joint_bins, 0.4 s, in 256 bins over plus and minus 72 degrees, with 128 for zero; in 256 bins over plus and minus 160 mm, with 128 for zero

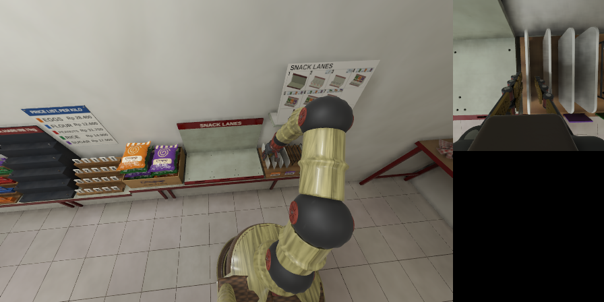R joints 17 21 33 95 16 16 -31, 616 -154 938, 26 0 -97, 0 -100 0, 29. Torso joints 306. Base. Head -6 53. Camera 52 182 1790, 60 -6 -80, -10 -100 0

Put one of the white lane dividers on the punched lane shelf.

128 128 128 128 128 128 128 0 128 128 128 128 128 128
